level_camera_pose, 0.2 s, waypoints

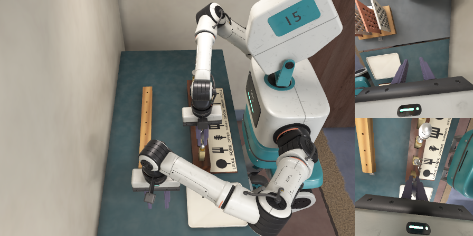R 92 958 725, 6 100 0, 100 -6 3, 10. L -57 927 464, 0 100 0, -100 0 -3, 40. Base. Camera 1106, 0 75 66, 100 0 0
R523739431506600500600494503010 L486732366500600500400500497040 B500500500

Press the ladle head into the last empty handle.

R523740431506600500600494503038
